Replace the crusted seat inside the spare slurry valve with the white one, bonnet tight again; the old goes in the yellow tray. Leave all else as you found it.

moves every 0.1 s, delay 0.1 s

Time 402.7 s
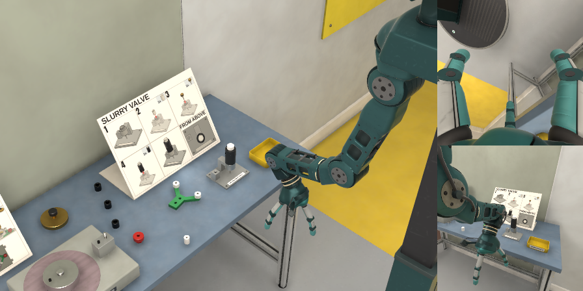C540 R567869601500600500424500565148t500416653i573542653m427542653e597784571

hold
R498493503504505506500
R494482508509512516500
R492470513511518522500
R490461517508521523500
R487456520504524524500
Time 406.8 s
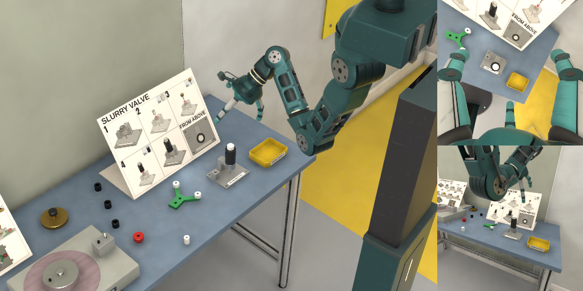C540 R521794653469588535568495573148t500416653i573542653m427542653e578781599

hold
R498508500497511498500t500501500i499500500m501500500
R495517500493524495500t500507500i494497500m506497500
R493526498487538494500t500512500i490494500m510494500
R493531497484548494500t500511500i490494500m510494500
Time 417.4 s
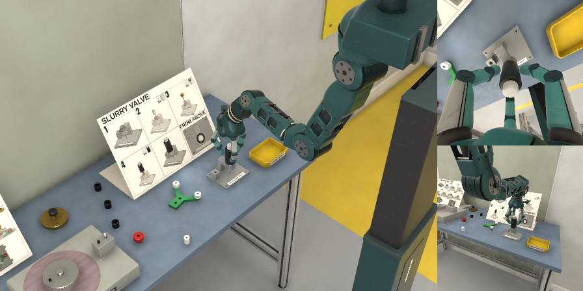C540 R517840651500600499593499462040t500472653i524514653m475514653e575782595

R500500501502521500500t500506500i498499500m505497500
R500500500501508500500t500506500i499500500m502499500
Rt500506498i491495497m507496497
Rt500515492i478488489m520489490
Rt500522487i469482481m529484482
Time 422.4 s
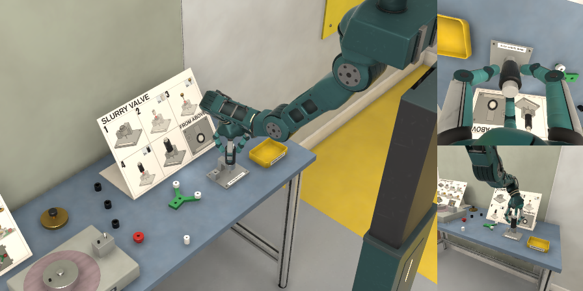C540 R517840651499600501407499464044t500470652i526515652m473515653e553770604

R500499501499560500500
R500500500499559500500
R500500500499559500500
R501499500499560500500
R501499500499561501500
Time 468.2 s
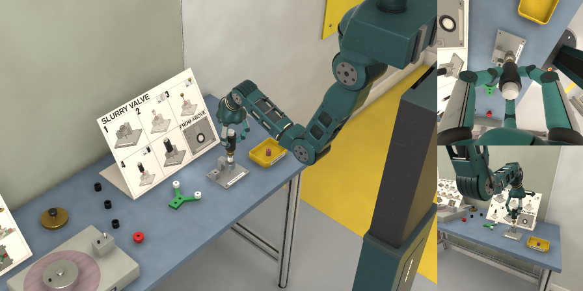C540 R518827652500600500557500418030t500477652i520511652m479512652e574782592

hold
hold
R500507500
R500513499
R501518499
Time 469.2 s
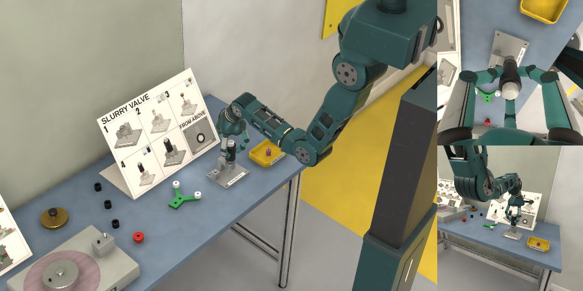C540 R518838652500600500557500418030t500477652i520511652m479512652e575783591

R500506500
R500503500
hold
hold
R499501500500512500500t500523488i470483480m530483481
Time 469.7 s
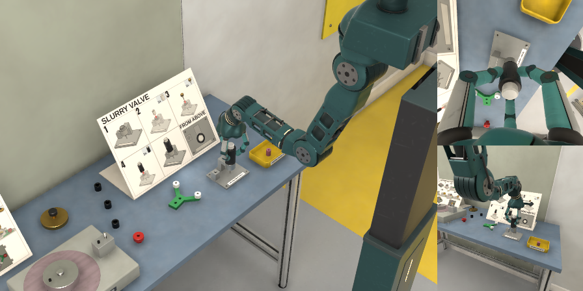C540 R518840652500600500557500418030t500477652i520511652m479512652e575783591

R498501500499527500500t500528485i465480474m535480475
R498501500499543500500t500529484i464480472m536480474
R499501500500554500500i464479472
R499501501500560500500
R499501501500561500500
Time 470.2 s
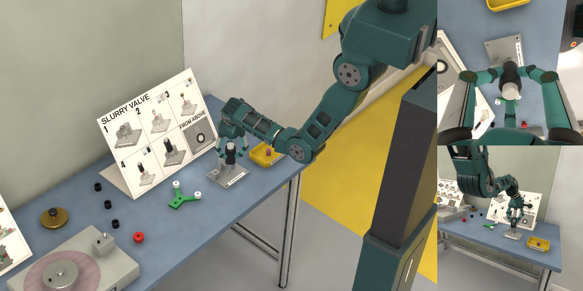C540 R518841652500600499497499400030t500477652i520511652m479512652e570781592

R499501501500561499500
R499501501500561499500
R499501501500560499500
R500501501500560500500
R500501501500561500500
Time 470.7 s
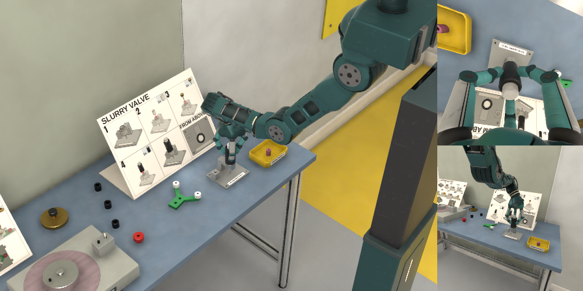C540 R518841651499600500411499454030t500477652i520511652m479512652e555772602

R500501501499561499500
R500501500499561499500
R500501500499561500500
R501501500499561500500
R501501500499560500500
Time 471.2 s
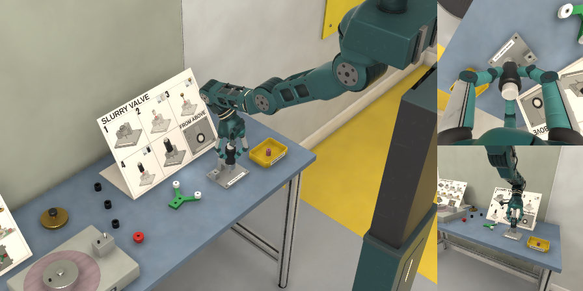C540 R517841651500600501416499555030t500477652i520511652m479512652e546757617

R500501499500561500500
R500501499500561500500
R500501499500560501500
R500501499499560501500
R500501499499561501500
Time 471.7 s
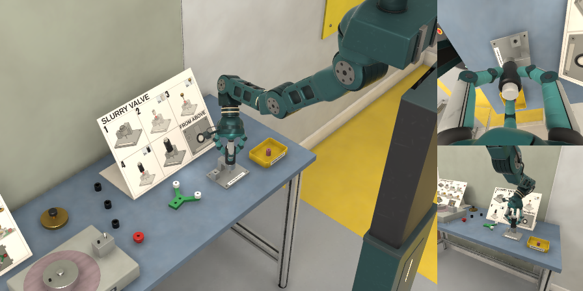C540 R517841651501600501506499600030t500477651i520511652m479512652e555762619

R500501499500561501500
R500501499500561501500
R499501499500561501500
R499501499500560501500
R499501499500560500500
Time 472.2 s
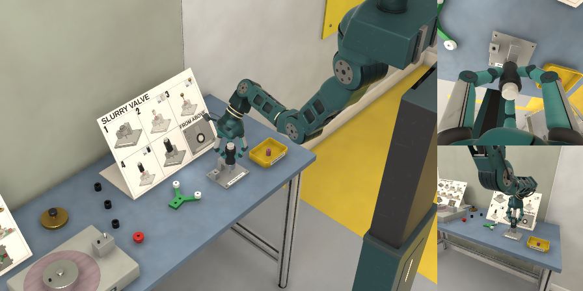C540 R517841652501600500590499543030t500477651i520511652m479512652e569776607

R499501499500560500500
R499501499501558500500t500524488i470483480m530483480
R498501499501549501500t500509496i487493494m513493494
R498501499501539501500t500499500i500500501m500500501
R498501500501523501500t500499500i501500500m499500500
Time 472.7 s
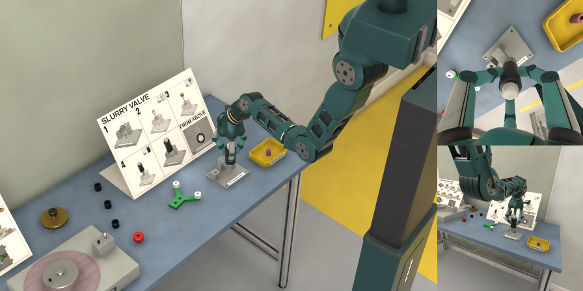C540 R517841652500600499588500452031t500477652i521512652m479512652e575782594

R498501500501508500500t500499500i501500500m499501500
R499501499500490500500t500498500i501500499m499501499
R500501499500476500500t500496500i502501500m498501500
R501501500500461500500t500497500i501501499m498501500
R500500500500450500500t500499500
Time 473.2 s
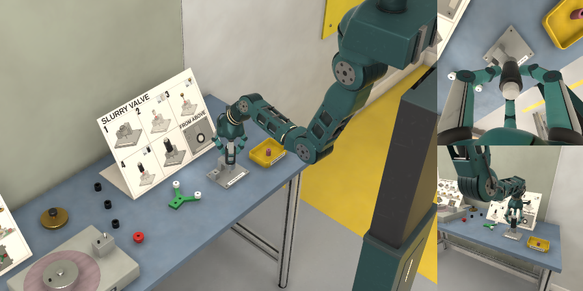C540 R517841651500600500591500460039t500472652i524514652m476514652e576782593

R500499500500443500500i501501500
R500499501500441500500
R500499501499440500500
R500500501499440500500t500499500m499500500
R500499501499440500500t500498500
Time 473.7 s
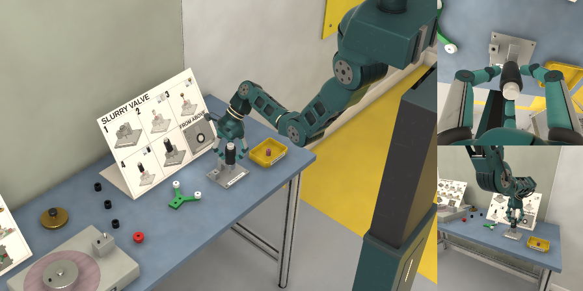C540 R517841651500600501583500556040t500472652i525514652m475514652e570777605

R500499500499440500500i501501500
R500499500500440499500
R500499500500441499500m499500500
R500499500500440499500
R500499500500440500500
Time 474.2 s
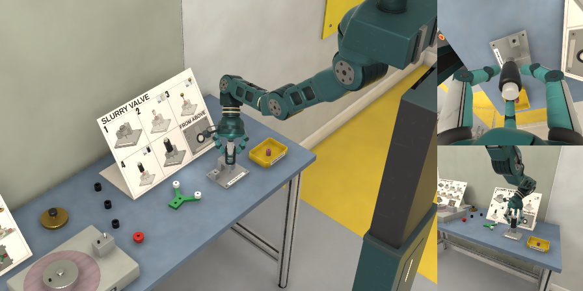C540 R517841651500600500481500598043t500470652i526515652m474515652e554760621

R500499500500440500500
R500499500500440499500
R500499500501440499500
R500500500501440500500
R500500500501440500500
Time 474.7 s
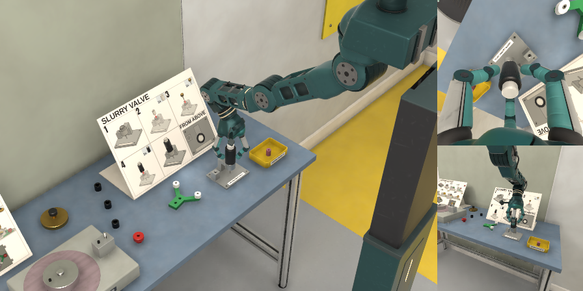C540 R517841651499600500409500542043t500470652i526515652m474515652e546756619

R499500500501440500500
R500500500501440500500
R500500500501440500500
R500500500501440500500
R500500500501440500500
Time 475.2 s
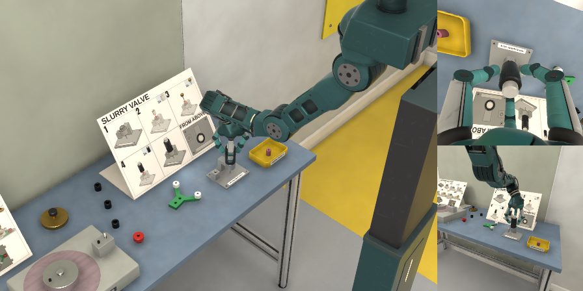C540 R517840652500600499419499441043t500470652i526515652m474515652e554770603

R500500500501440500500
R500500499501440501500
R500500499500441501500
R500500500500441501500i499499500m501499500
R500500501501449501500t500504500i496498500m504498500
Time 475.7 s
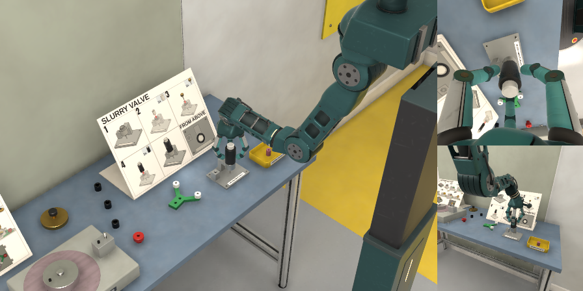C540 R517840651501600499511499401043t500470652i526515652m474515652e568781593

R500500501501460501500
R499500500500476501500i496498500m504498500
R499500500500490501500t500503500i496498500m504498500
R500500500t500503501i501500500m504498500
Rt500504501m499500500
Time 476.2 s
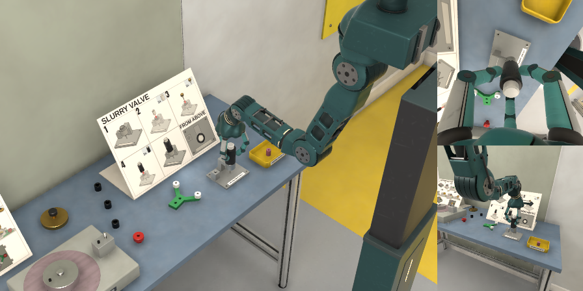C540 R517840651500600500557500418035t500475652i523513653m478513653e574783591

Rt500507497i488493495m511494495
R500501501499510500500t500515492i476486488m522488488
R500501501499524500500t500520488i470483482m528484482
R500500500500540500500t500520490i471484483m527485483
R500500500500551500500
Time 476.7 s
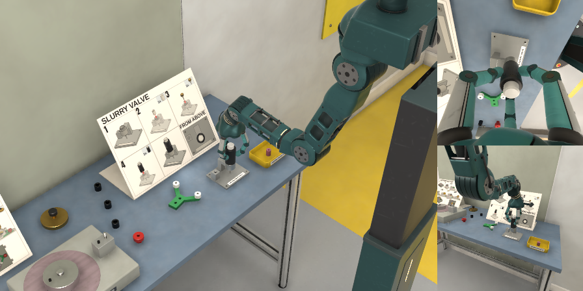C540 R517840652500600499538499407030t500478651i522513652m480512652e573782591

R501500500500558500500t500521490i470483482m528484483
R501500500500560499500t500523487i467481478m531482479
R501500500500560499500t500526485i464480474m535481475
R501500500500560500500t500527484i463479473m536480473
R501499499500560500500
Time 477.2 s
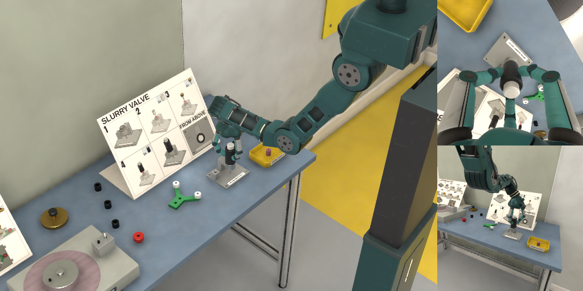C540 R517841652500600500441499419030t500478651i522512652m480511651e561777597

R500499499500560499500
R500499499500559499500
R500499499500560500500
R500499498500560500500
R500499498499559500500
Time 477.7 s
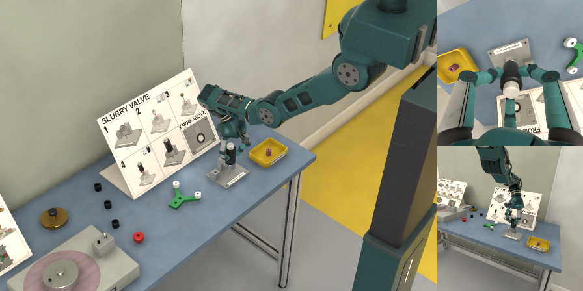C540 R518841652499600500401499512030t500478651i522512652m480511651e548763611

R499499499499559500500
R499499499500560500500
R499499499500560500500
R499499499500560500500
R498499499500560501500
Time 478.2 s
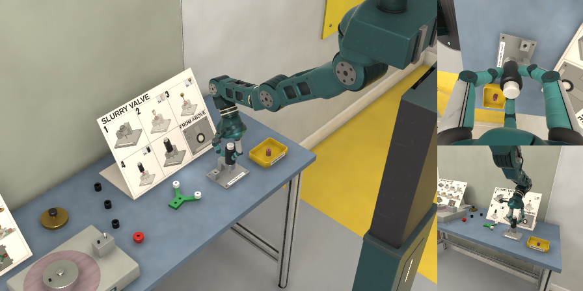C540 R518841651500600501461500592030t500478651i522512652m480511651e550757621

R498499499500560501500m536481474
R498500500500560501500m536481474
R498500500499560501500i462479473m536481474
R498499500500560501500i462479473m536481474
R498499500500559500500i462479473m537481473
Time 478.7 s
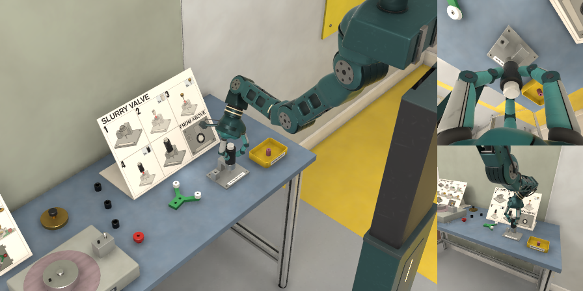C540 R517841651500600500562500578030t500478651i522512652m480511651e564771613

R499500501500559500500i462479473m537481473
R499500501500560501500i462479473m537481473
R499499501501560501500i462480473m537481473
R499499501501559500500t500523488i467482479m532483479
R499499501500551500500t500510496i485492493m515492493
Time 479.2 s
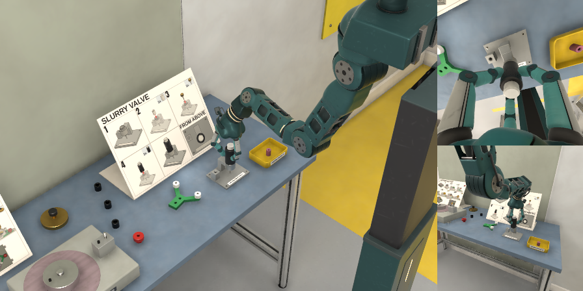C540 R517841651501600500599499485030t500478651i522513652m480511651e574781598

R499499501500540501500t500499500i500500501m500500501
R500499501501524501500t500499500i501500500m499500500
Rt500499499i501500499m499501499
R500501499500492500500t500498500i501501499m499500499
R500501499500477499500t500498500m499500499
